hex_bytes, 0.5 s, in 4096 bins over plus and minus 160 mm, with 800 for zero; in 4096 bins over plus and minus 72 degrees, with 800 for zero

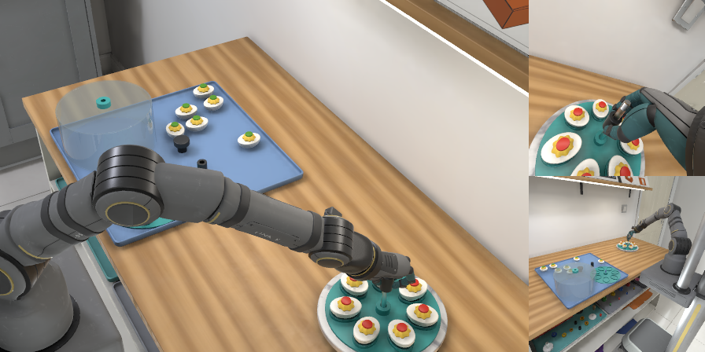R 211 922 831, 3 94 34, 100 -3 0, 14, tips 12 26 104, 20 52 105, 5 53 105. Base. Camera 1021, 0 64 77, 100 0 0

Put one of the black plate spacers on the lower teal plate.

7707F6986800800800FFE800800800800800800800800800800800800
